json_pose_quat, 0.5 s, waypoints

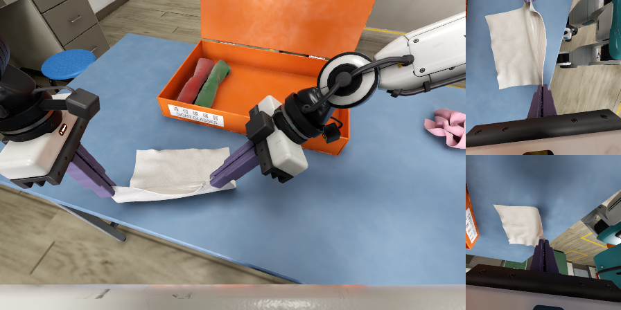R 340 27 100, -11 65 -75, -99 -9 6, 2. L 323 235 94, -5 -7 -100, -99 -9 6, 2. Base. Head 0 55. Camera 142 0 461, 57 0 -82, 0 -100 0
{"right": {"position": [0.340, 0.027, 0.100], "rotation": [0.215, -0.683, 0.640, 0.279], "gripper": 0.002}, "left": {"position": [0.323, 0.235, 0.094], "rotation": [0.045, 0.739, -0.672, 0.006], "gripper": 0.002}, "base": [0.000, 0.000, 0.000], "head": [-0.001, 0.959]}

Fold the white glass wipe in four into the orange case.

{"right": {"position": [0.313, 0.024, 0.077], "rotation": [0.209, -0.688, 0.640, 0.270], "gripper": 0.000}, "left": {"position": [0.295, 0.233, 0.072], "gripper": 0.000}}
